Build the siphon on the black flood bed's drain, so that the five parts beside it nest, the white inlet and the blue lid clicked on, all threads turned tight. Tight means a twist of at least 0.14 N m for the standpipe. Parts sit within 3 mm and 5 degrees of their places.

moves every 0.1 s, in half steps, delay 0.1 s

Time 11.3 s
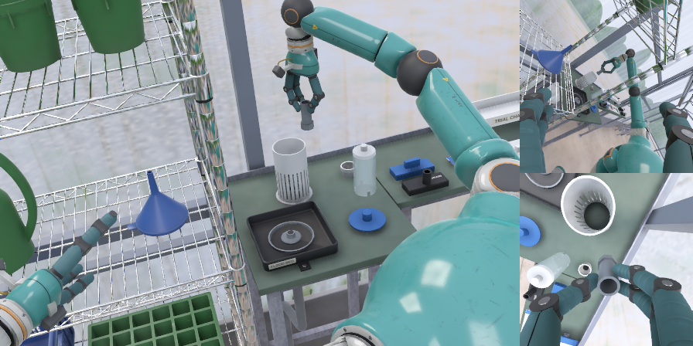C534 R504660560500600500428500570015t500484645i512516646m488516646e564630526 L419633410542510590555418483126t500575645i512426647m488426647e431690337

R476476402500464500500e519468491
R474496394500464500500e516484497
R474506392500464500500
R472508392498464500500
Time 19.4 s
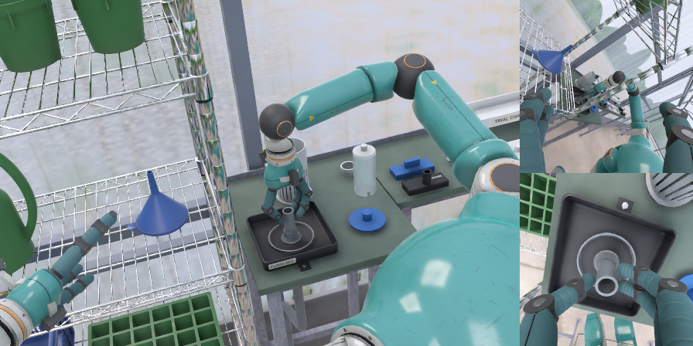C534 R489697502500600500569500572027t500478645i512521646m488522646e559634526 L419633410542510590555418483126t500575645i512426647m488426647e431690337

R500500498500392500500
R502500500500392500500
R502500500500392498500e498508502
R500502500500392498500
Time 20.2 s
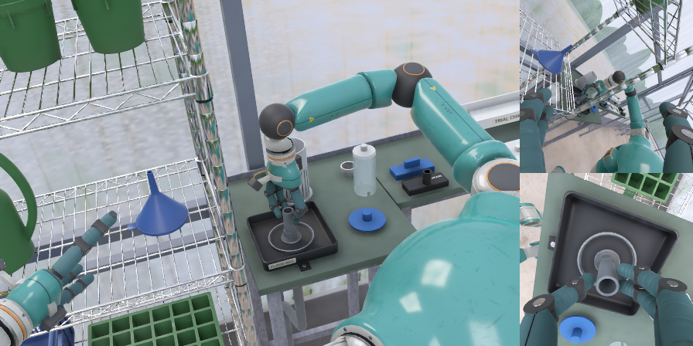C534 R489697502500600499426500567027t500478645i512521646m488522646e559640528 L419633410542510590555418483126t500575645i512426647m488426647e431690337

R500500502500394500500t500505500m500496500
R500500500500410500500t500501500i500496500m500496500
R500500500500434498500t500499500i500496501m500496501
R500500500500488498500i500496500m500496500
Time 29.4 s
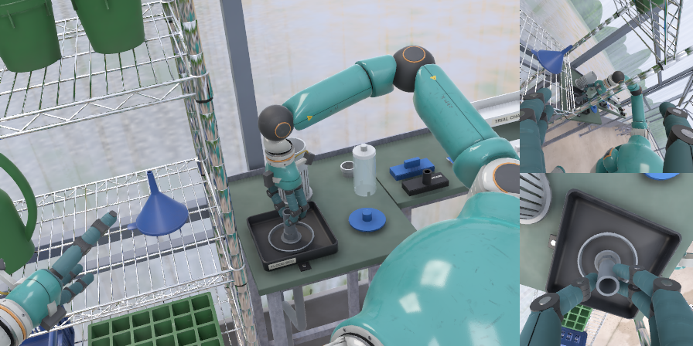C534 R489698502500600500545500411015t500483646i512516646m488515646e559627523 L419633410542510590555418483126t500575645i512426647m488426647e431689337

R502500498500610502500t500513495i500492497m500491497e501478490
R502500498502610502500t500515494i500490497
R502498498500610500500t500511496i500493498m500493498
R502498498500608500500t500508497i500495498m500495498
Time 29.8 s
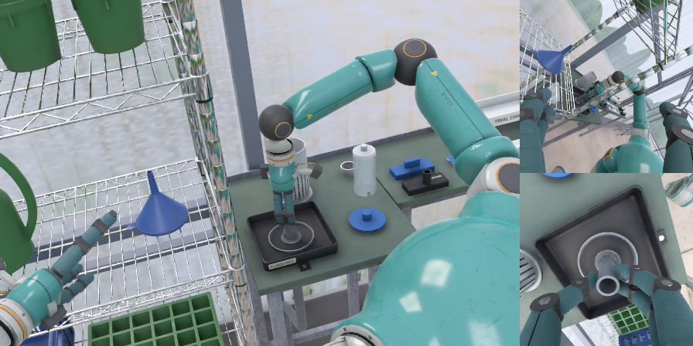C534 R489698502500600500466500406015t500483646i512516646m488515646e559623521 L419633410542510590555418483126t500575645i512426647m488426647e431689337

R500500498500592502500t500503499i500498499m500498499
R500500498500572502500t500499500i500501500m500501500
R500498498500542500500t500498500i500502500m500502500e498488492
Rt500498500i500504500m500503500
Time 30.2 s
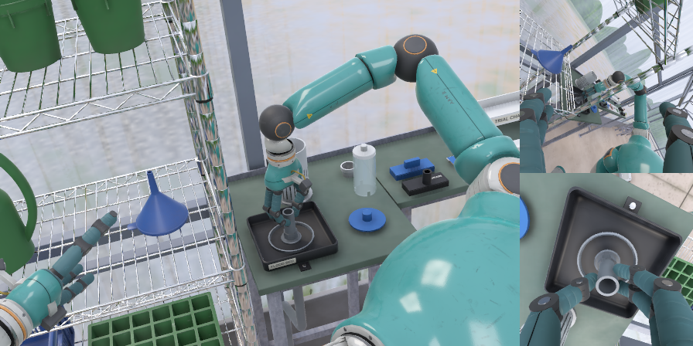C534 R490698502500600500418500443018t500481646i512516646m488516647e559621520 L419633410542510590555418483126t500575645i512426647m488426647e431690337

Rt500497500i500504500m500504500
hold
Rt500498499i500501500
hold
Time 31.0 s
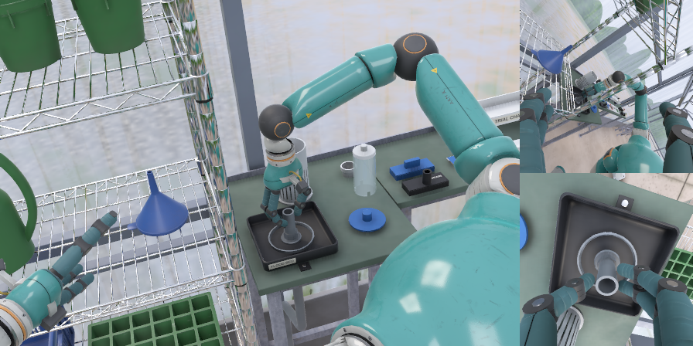C534 R489698502500600500421500439027t500477645i512521646m488521647e559621520 L419633410542510590555418483126t500575645i512426647m488426647e431690337

R500500502500418500500
R500500502500402498500
R500500500500396498500e502514508
R498500500500394498500
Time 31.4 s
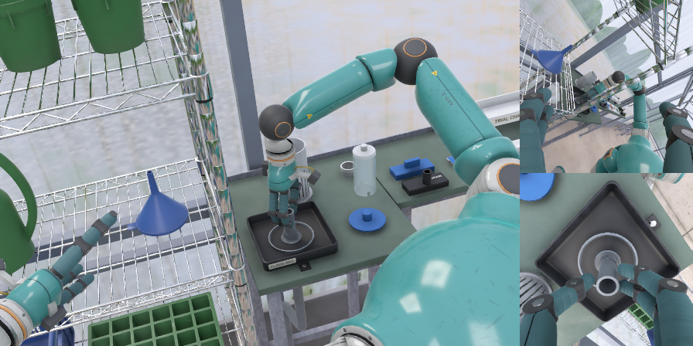C534 R490698502501600500476500403027t500477645i512521646m488521647e559624522 L419633410542510590555418483126t500575645i512426647m488426647e431690337

R498500500500394500500
R500502500498394498500
R500500500500394498500e502512506
R498500498500394500500
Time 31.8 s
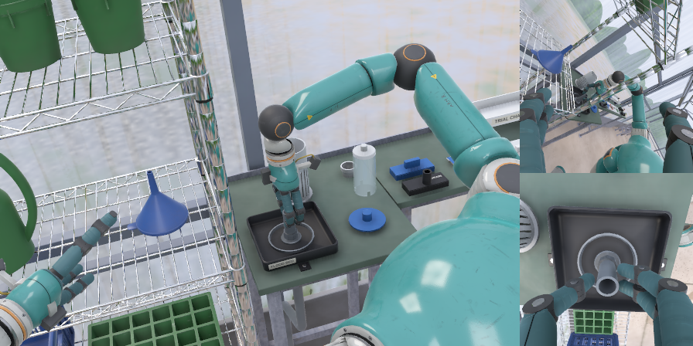C534 R489698502501600500552500414027t500477645i512521646m488521647e559628523 L419633410542510590555418483126t500575645i512426647m488426647e431690337

R498500498500392500500
R500500500500392498500
R500500500500394498500e500510504
R500500500500394498500
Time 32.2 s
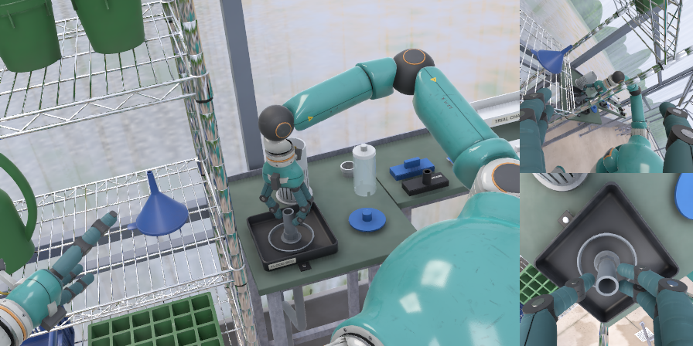C534 R489698502500600500597500477027t500477645i512521646m488521647e559631525 L419633410542510590555418483126t500575645i512426647m488426647e431690337

R500500498500394500500
R500500498498394500500t500504500i500496500m500495500
R500500500500394498500e502510504
R500500500500398498500t500504500i500496500m500495500
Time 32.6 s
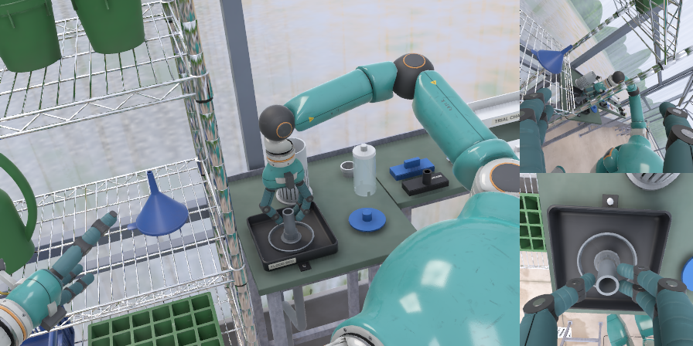C534 R489698502500600500585500552022t500480645i512519646m488518647e559634526 L419633410542510590555418483126t500575645i512426647m488426647e431690337

R500500498500412500500t500499500i500496500m500495500
R500500500500438500500t500499500i500496500m500495500
R500500500500490500500t500500501i500501500m500499500
R500502500500538500500t500513496i500492497m500491496
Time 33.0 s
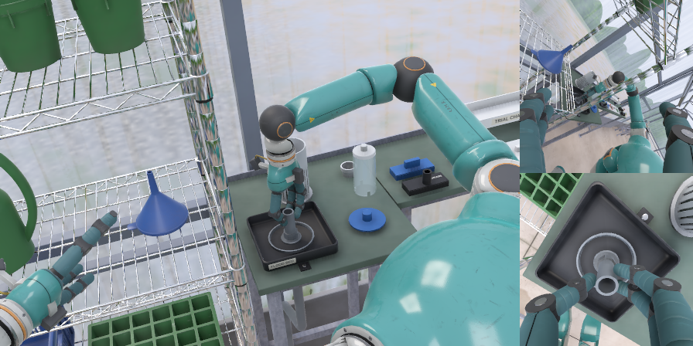C534 R489698502500600500557500582019t500479646i512516647m488515647e559636526 L420633410542510590555418483126t500575645i512426647m488426647e431690337

R498502500500572500500t500525489i500483493m500483492e502486496
R500500500500590500500t500531482i500476489m500475487
R500500500500596502500t500527485i500480491m500478489
R500498502500598502500t500524488i500482492m500480491
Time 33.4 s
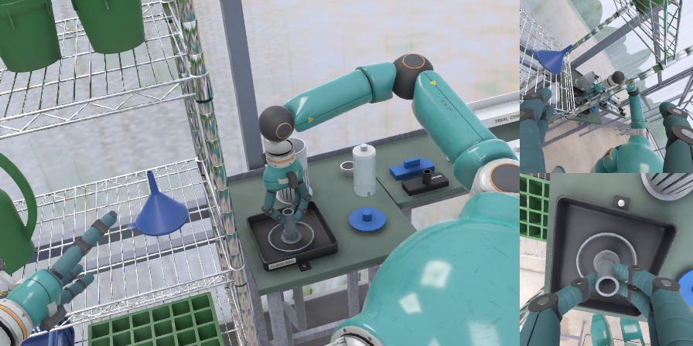C534 R489698502500600500594500535014t500483644i512514646m488514646e559634526 L419633410542510590555418483126t500575645i512426647m488426647e431690337

R500498502500598500500t500523489e498484494
R500498500500596500500i500482493
R500498500502596502500t500527486i500480491m500477490
R500498500502594502500t500524489i500482493m500480492
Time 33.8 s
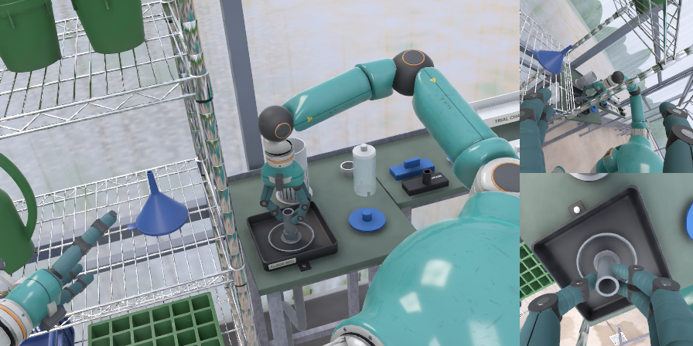C534 R489698502500600500594500465014t500483645i512514646m488514646e559631525 L419633410542510590555418483126t500575645i512426647m488426647e431689337

R500498500500580502500e500486494
R500498500500566502500m500480491
R502500500500556500500
R500500500500552500500
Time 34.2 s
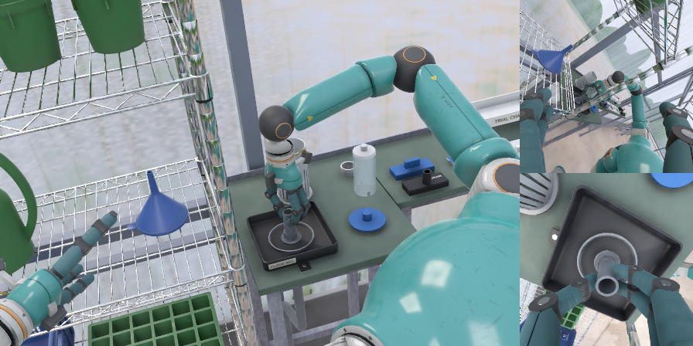C534 R489698502500600500564500423014t500483645i512514646m488514646e559629524 L419633410542510590555418483126t500575645i512426647m488426647e431690337

R500500500500552500500
R500500500500552500500
R500500500500552502500t500527486i500480491m500478490e498488494
R500500500500552502500t500530483i500478489m500475488
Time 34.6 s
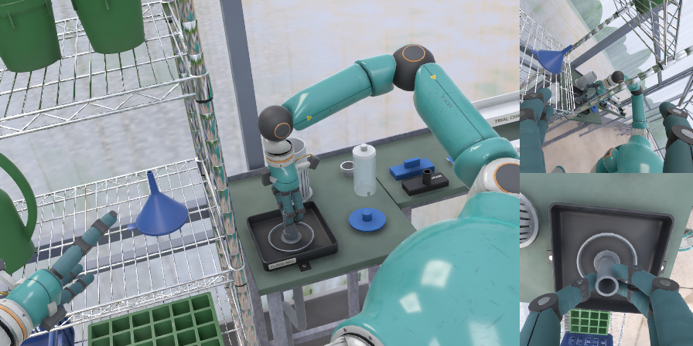C534 R489698502500600500530500405014t500483645i512514646m488514646e559627523 L419633410542510590555418483126t500575645i512426647m488426647e431689337

R502500500502552500500t500533480i500475487m500473486
R502500500502550500500
R502498500500538500500i500476488
R502498500500524500500
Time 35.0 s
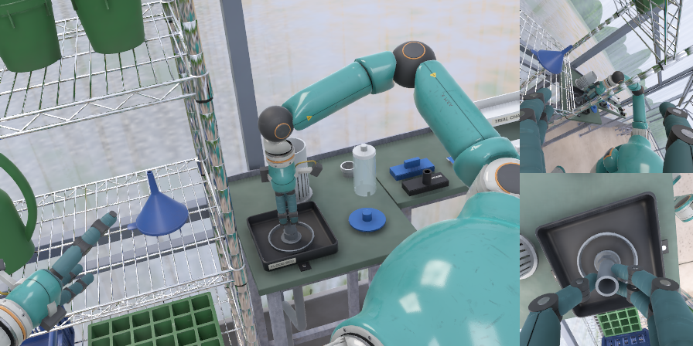C534 R489698502500600500498500400013t500483645i512513645m488513646e559626522 L419633410542510590555418483126t500575645i512426647m488426647e431690337

R500500500500490500500
hold
hold
hold
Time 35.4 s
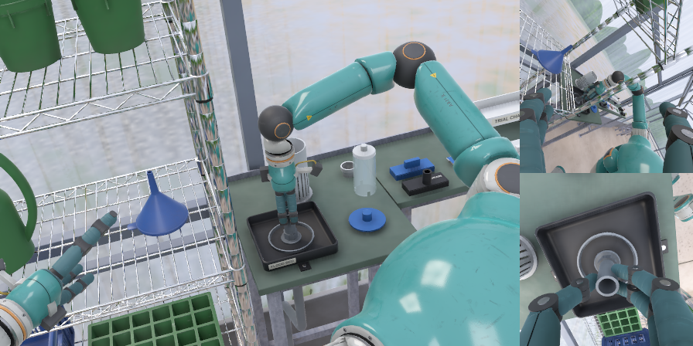C534 R489698502500600500502500400013t500483645i512514646m488513646e559626522 L419633410542510590555418483126t500575645i512426647m488426647e431690337

hold
Rt500518492i500487495m500486494
R500498500t500501500i500499500m500499500
Rt500499500i500501500m500501500
R500498500t500498500i500502500m500502500
Rt500497500i500503500m500503500
R500496500502498500500t500501499i500499499m500499499
R500480500500492500500t500493500i500509500m500510500
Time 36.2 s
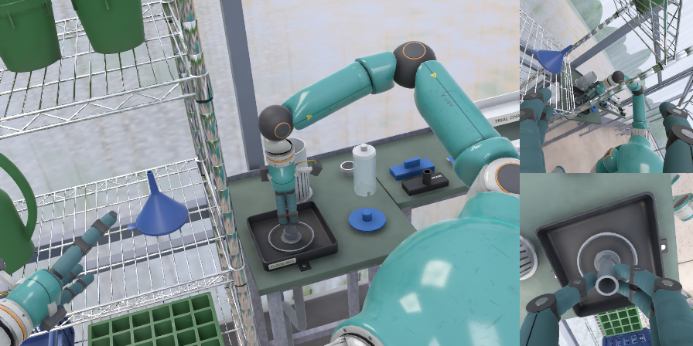C534 R489698502500600500502500400020t500480645i512517646m488517647e559626522 L419633410542510590555418483126t500575645i512426647m488426647e431690337

R500460500500484500500t500486500i500518500m500519499
R502432502500474500500i500517501m500517500
R506410504500464500500i500509500m500509500
R515402521500458500500t500497500
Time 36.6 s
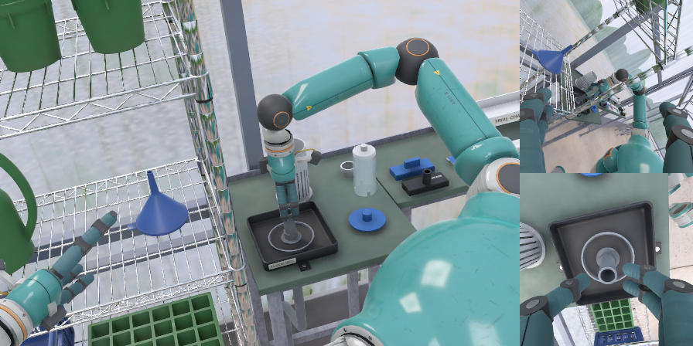C534 R489687503500600501517500402048t500468645i512532646m488533646e561622521 L419633410542510590555418483126t500575645i512426647m488426647e431690337

R528410540500456498500
R543434563500454498500e548490507
R553458581498454500500e559500513
R559482591498454500500
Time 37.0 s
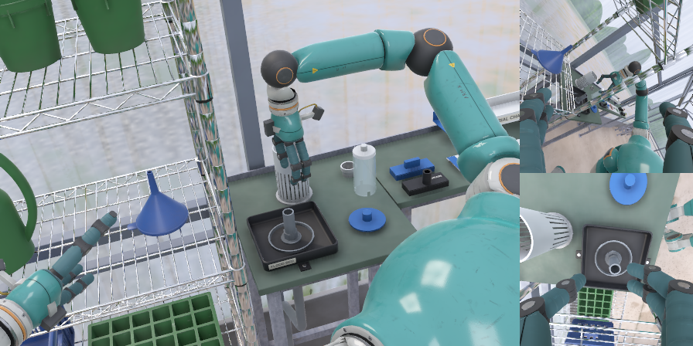C534 R496670513500600500549500413050t500466645i512533646m488533646e572620522 L419633410542510590555418483126t500575645i512426647m488426647e431690337

R561498594500454498500
R561506592502454498500
R561506592500454500500
R563506594500454500500
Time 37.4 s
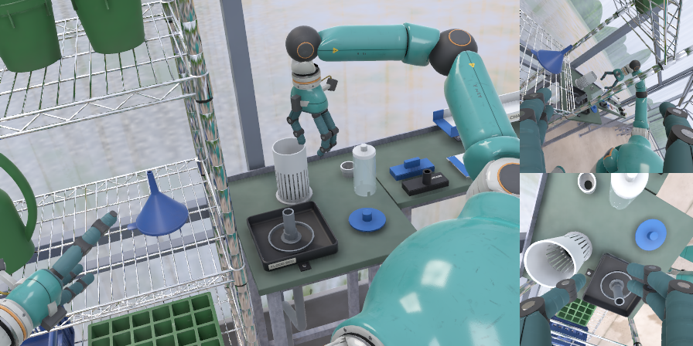C534 R510669532500600500575500434050t500466645i512533646m488533646e584625526 L419633410542510590555418483126t500575645i512426647m488426647e431690337

R563508594500454498500
R559520589500454500500e536518506
R553536583500454500500e534518504
R544562567502454500500
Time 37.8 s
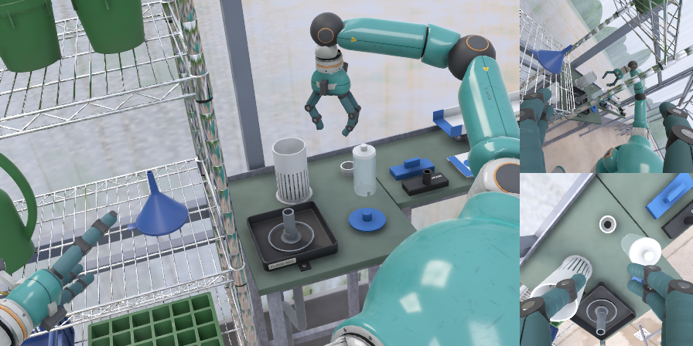C534 R523673552499600499593500462050t500466645i512533646m488533646e592630528 L419633410542510590555418483126t500575645i512426647m488426647e431690337

R531586548502454500500
R518598529500456500500
R505598512500458500500
R500578502500468500500
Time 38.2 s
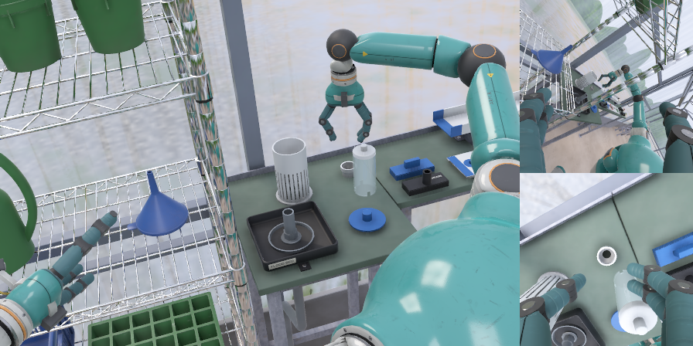C534 R529691561499600499600501495050t500466645i512533646m488533646e596637530 L419633410542510590555418483126t500575645i512426647m488426647e431690337

R500554500502478500500
R500526500502488500500
R500508498500496500500
hold
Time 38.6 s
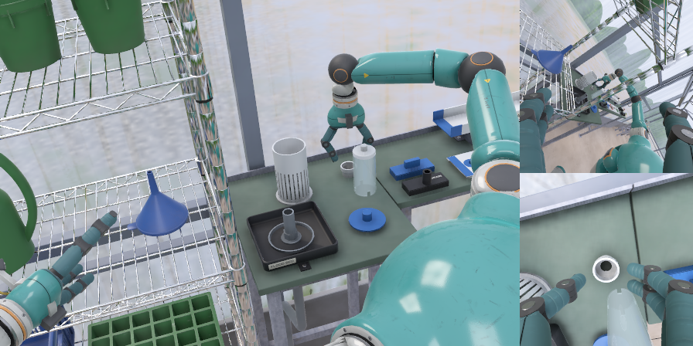C534 R529701561500600500600500509050t500466645i512533646m488533646e597639530 L419633410542510590555418483126t500575645i512426647m488426647e431689337

hold
R498512500t500504500i500496500m500496500
R498526502
R498534502t500504500i500496500m500495500
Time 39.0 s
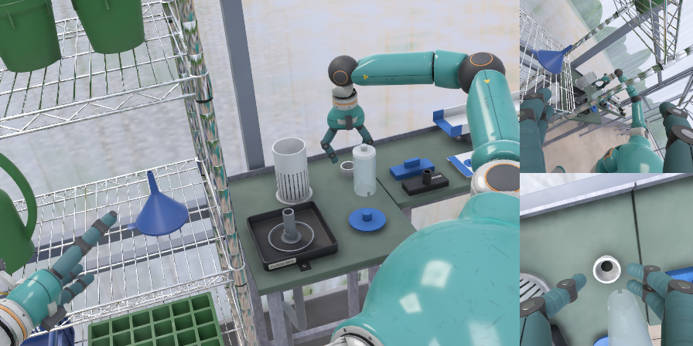C534 R529704561500600500600500509045t500469645i512531646m488531646e596640531 L419633410542510590555418483126t500575645i512426647m488426647e431690337

R498530500t500504500i500496500m500495500e496504502
R500518500t500504500i500496500m500495500e498498500
R500506500t500504500i500496500m500496500
R500500500t500504500i500496500m500496500
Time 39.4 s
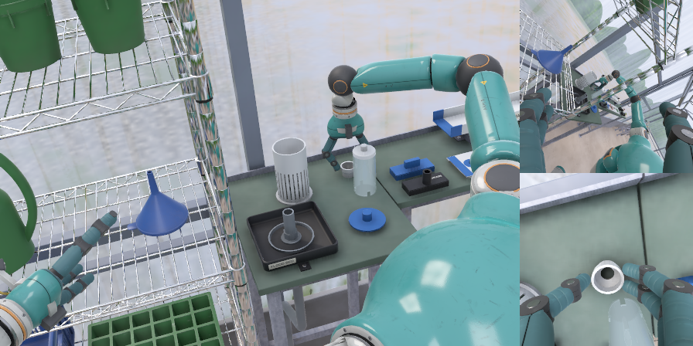C534 R528708561499600500600501509035t500473645i512526646m488526646e596641531 L419633410542510590555418483126t500575645i512426647m488426647e431689337

Rt500501500i500496500m500496500
Ri500501500m500500501
Rt500516495i500489497m500489497
R500498500t500532486i500477492m500477491
R500484500500496498500t500541477i500468486m500467485
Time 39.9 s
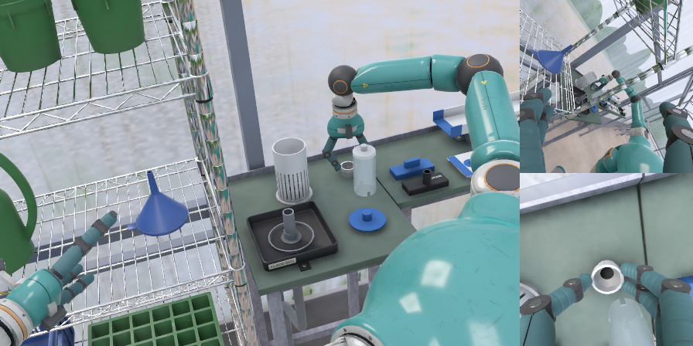C534 R528708561500600500600500509031t500476645i512524646m488524646e596641531 L419633410542510590555418483126t500575645i512426647m488426647e431690337

R500464500500490498500t500539477i500468486m500467485
R498438500500482500500t500539477i500467485m500466484
R498420496500474500500t500538478
R491408485500470500500
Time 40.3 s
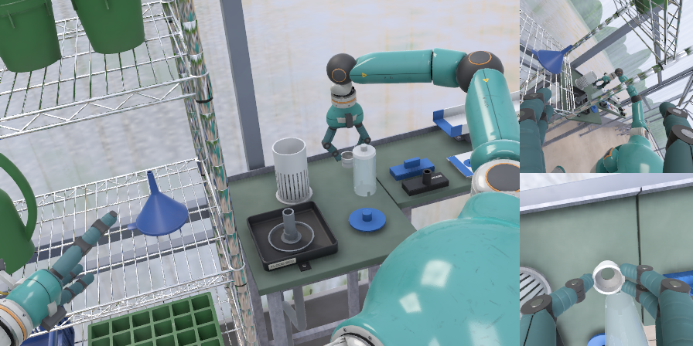C534 R528696561500600500598500521029t500478644i512524646m488524646e596638530 L419633410542510590555418483126t500575645i512426647m488426647e431690337

R482410471500470500500
R469426450500470500500
R456450431500468500500e474474495
R448474421500468498500
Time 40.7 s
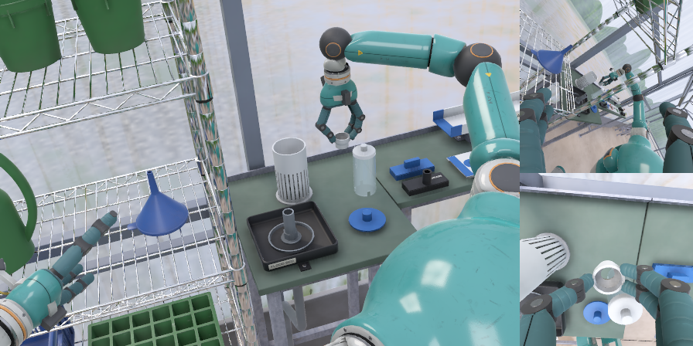C534 R522680551499600500590500543029t500478644i512524646m488524646e592632529 L419633410542510590555418483126t500575645i512426647m488426647e431689337

R445490415500468498500
R445502415500468500500
R443504413500468502500
R443506413500470500500e452492495
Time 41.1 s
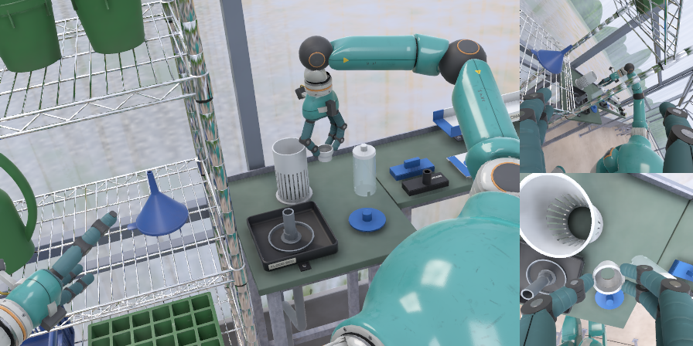C534 R510679533500600501577499564029t500478644i512524646m488524646e583630528 L419633410542510590555418483126t500575645i512426647m488426647e431689337

R443506413498470500500e444486491
R445504415498470500500
R445504415500468500500
R447510419500470500500
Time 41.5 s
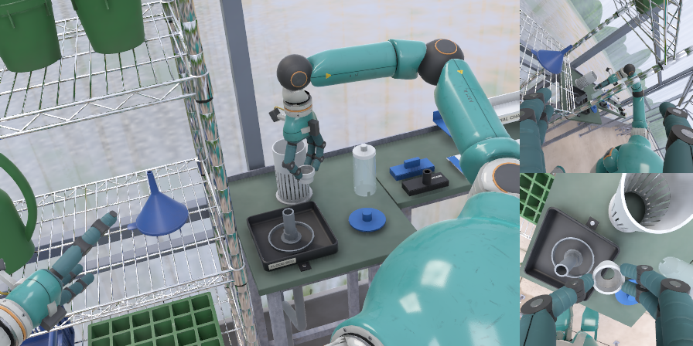C534 R498680514500600501561499580029t500478644i512524646m488524646e570628526 L419633410542510590555418483126t500575645i512426647m488426647e431689337

R452514427500472500500
R467520448500478500500
R480520469498486500500
R491514485498494502500
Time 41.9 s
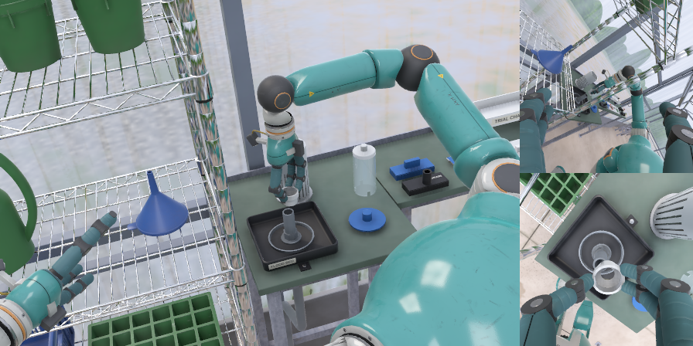C534 R490684502500600501547499588029t500478644i512524646m488524646e560629524 L419633410542510590555418483126t500575645i512426647m488426647e431689337

hold
hold
hold
R498508500504500498500
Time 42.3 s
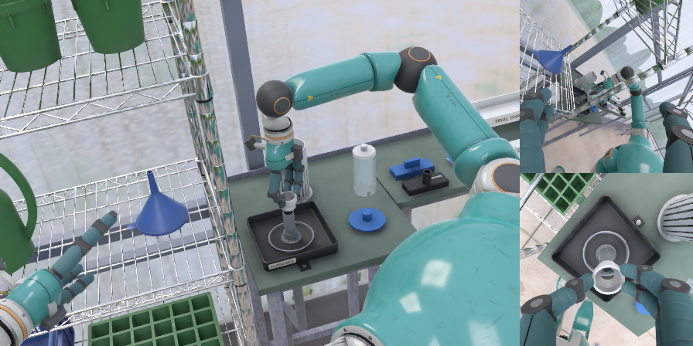C534 R489684502499600500546500589029t500478644i512524646m488524646e560630524 L419633410542510590555418483126t500575645i512426647m488426647e431689337

R496516498506500496500
R496514498
R498510498
R500510500
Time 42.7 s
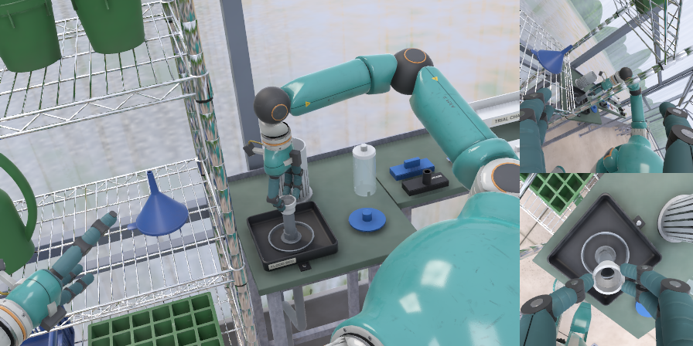C534 R489687502501600503546497589029t500478644i512524646m488524646e558630524 L419633410542510590555418483126t500575645i512426647m488426647e431690337

R500512500e496498498
R500512500
R500510500
hold
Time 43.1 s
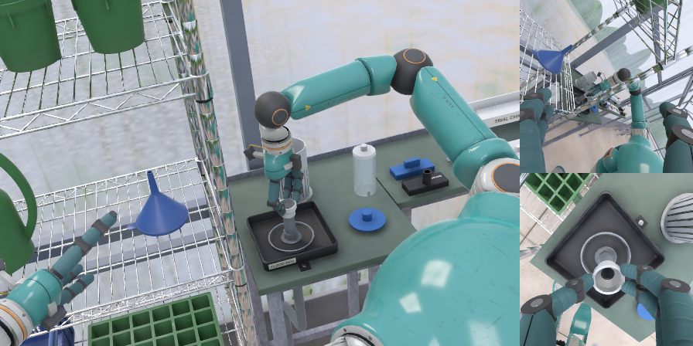C534 R489690501501600503546497589029t500478644i512524646m488524646e558630524 L419633410542510590555418483126t500575645i512426647m488426647e431690337

R500502500
hold
Rt500537480i500466485m500465484
R500502500
R500506500
R500512500
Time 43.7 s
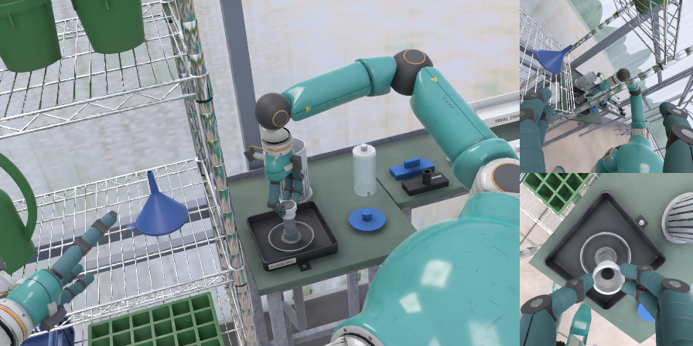C534 R489690501501600503546497589029t500477644i512524646m488524646e558631524 L419633410542510590555418483126t500575645i512426647m488426647e431689337

R500518500
R500522500500500498500
R500526500
R500528500t500538478i500467486m500466486
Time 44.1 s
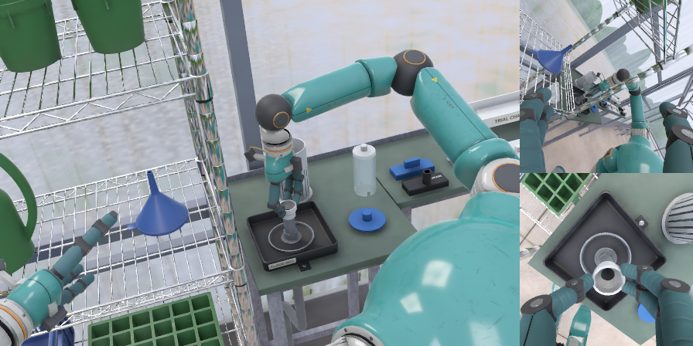C534 R489691502501600504546496589029t500478644i512524646m488524646e558631524 L420633410542510590555418483126t500575645i512426647m488426647e431690337

hold
hold
R500516502
R502506502
R500500500
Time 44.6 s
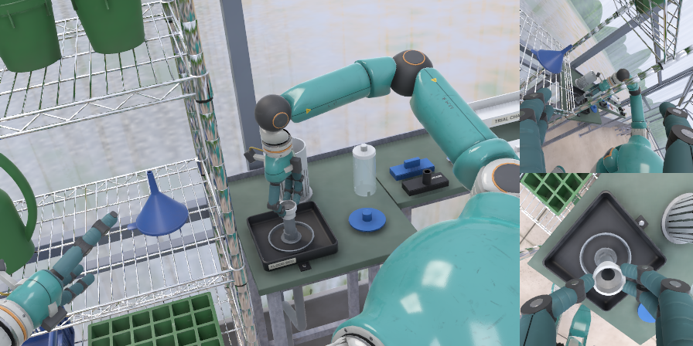C534 R489691501501600504546496589029t500478644i512524646m488525646e558631524 L419633410542510590555418483126t500575645i512426647m488426647e431690337

R500496500
R500494500
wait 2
R500498500t500521491i500482494m500481494
R500500500t500499500i500499500m500499500
Rt500499500i500501500m500501500
Rt500498500i500503500m500503500
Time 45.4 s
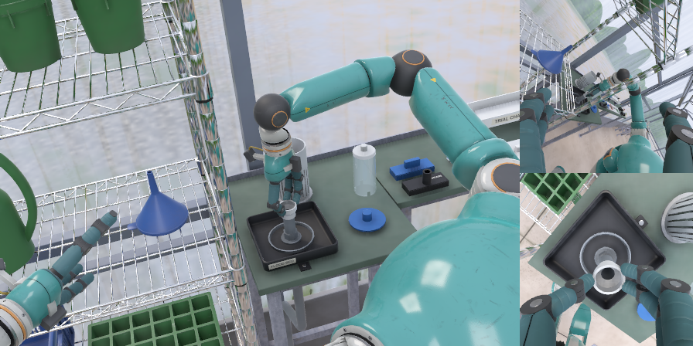C534 R489690501502600503546496589035t500475644i512527647m488527647e558631524 L419633410542510590555418483126t500575645i512426647m488426647e431689337

Rt500498500i500503500m500503500
R500498500t500501500i500500499m500500499
R504486502502504502500t500491501i500508500m500508500
R510470507504508502500t500486501i500512500m500512500
R527460522506514504500t500486501
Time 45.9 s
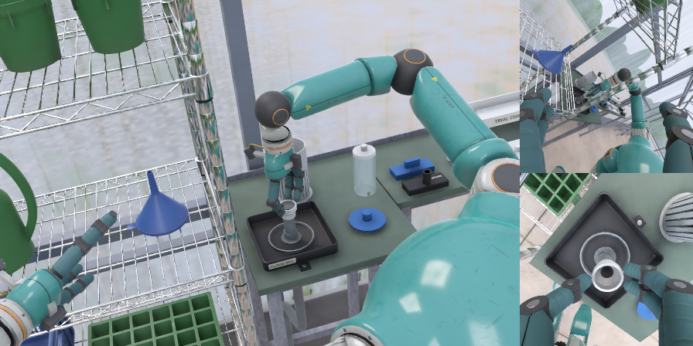C534 R490687502501600505549495587049t500468645i512533647m488534647e559629524 L419633410542510590555418483126t500575645i512426647m488426647e431689337

R544458539508518506500i500507500
R561466554508522508500t500496500e581482513
R571476560510522509500t500498500
R576482564510524509500
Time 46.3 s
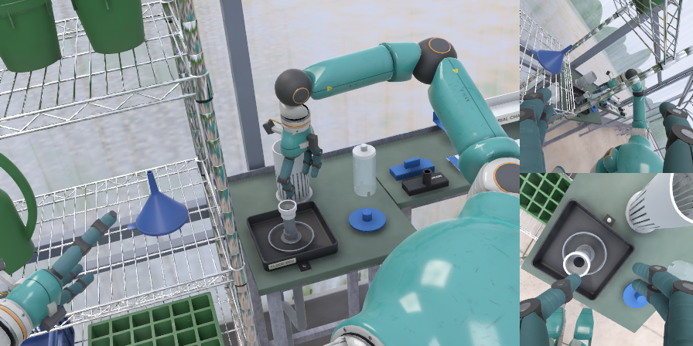C534 R502680512496599511562494579063t500459645i512540647m488540647e575626526 L419633410542510590555418483126t500575645i512426647m488426647e431689337

R576482564507524510500
R574482564507524510500
R576482564509524511500
R576482564507522510500
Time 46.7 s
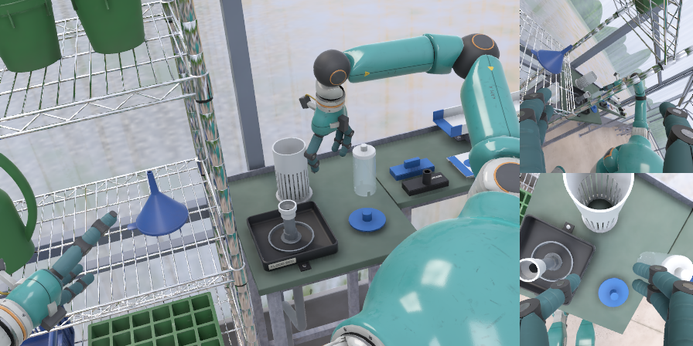C534 R518676526491598518575495566064t500459645i512540647m488540647e596628527 L419633410542510590555418483126t500575645i512426647m488426647e431689337

R575482562507522510500
R571486560507522510500
R565492556506520508500
R546504539504516506500
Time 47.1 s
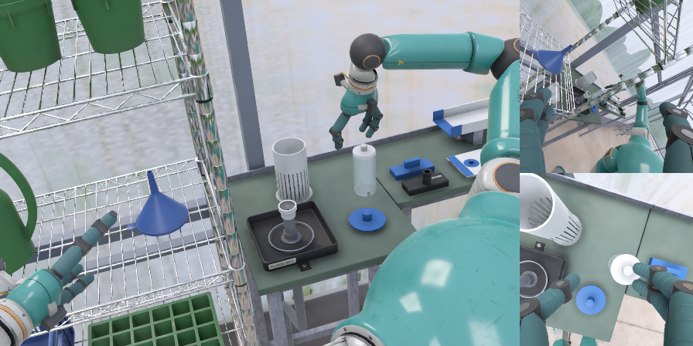C534 R533673539486596525585498553064t500459645i512540647m488540647e614632523 L419633410542510590555418483126t500575645i512426647m488426647e431689337

R527516524504510506500
R509514511
hold
R500500500
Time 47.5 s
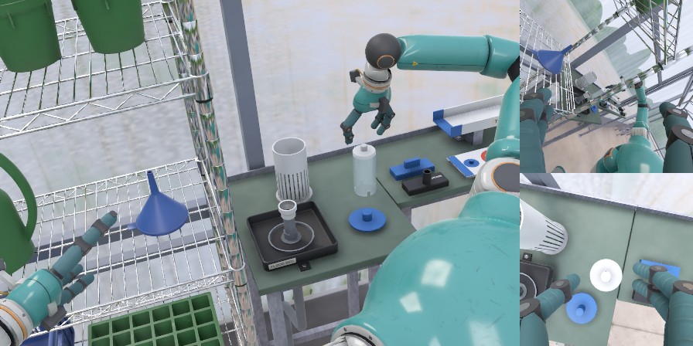C534 R537675542485595527587500549064t500459645i512540647m488540647e618634521 L419633410542510590555418483126t500575645i512426647m488426647e431689337

R500500500
R500502500
R500516496500502500500
R500534494t500504500i500496500m500496500
R500550496t500505500i500495500m500495500
R500558500t500505500i500495500m500495500
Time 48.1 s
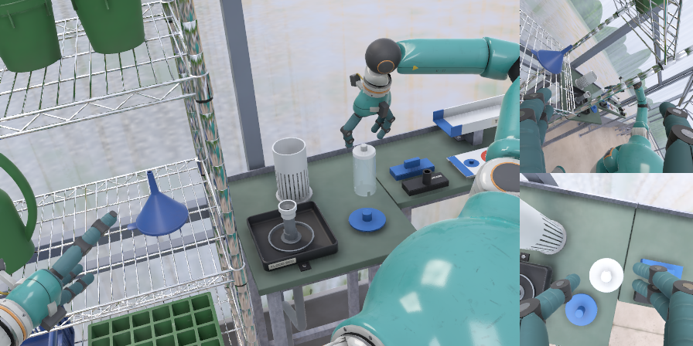C534 R537680542485595527588500548061t500461645i512539647m488539647e619635522 L419633410542510590555418483126t500575645i512426647m488426647e431689337

R500554500t500505500i500495500m500495500
R500542500t500505500i500495500m500495500
R500522500t500505500i500495500m500495500
R500508500t500500501i500495500m500494500
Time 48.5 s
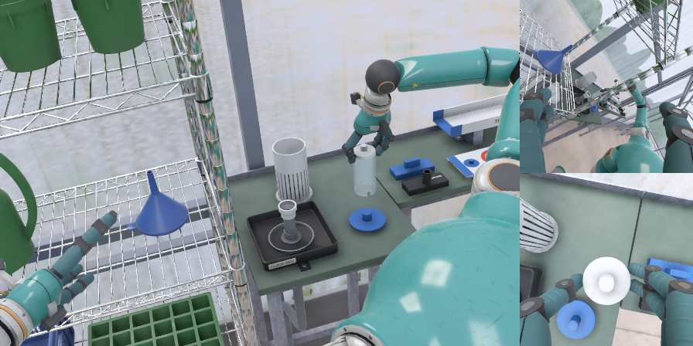C534 R537690542485595527587500548050t500466645i512533647m488533647e620636522 L419633410542510590555418483126t500575645i512426647m488426647e431689337

Rt500502500i500498500m500497500
Rt500510498i500494499m500494498
Rt500517496i500491498m500490498
Rt500518495i500488497m500488497
R500498500t500518495i500487497m500486497
